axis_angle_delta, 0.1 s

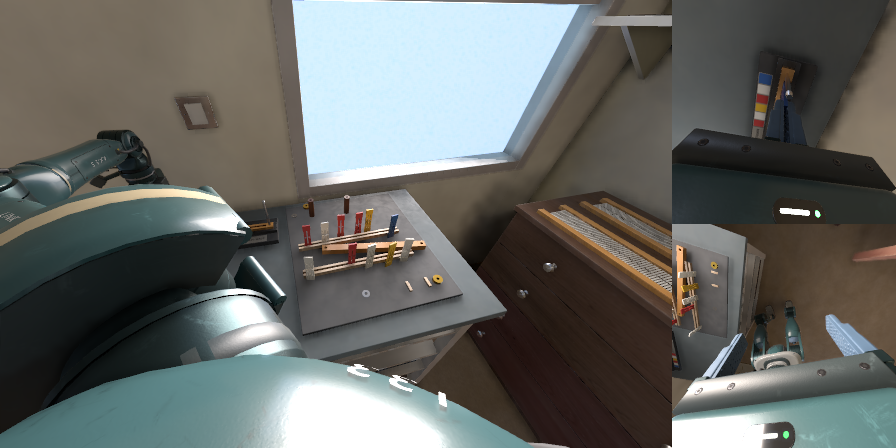R 390 -145 473, 0 0 -100, 0 -100 0, 110. L 66 767 131, -1 0 -100, 52 86 0, 3. Base. Head 47 42. Camera 86 61 548, 51 54 -67, 73 -68 0

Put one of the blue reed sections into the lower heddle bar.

right position: 0.0 0.0 0.0
left position: 0.0 0.0 -0.6; gripper: 0.0
base: 0.0 0.0 0.0
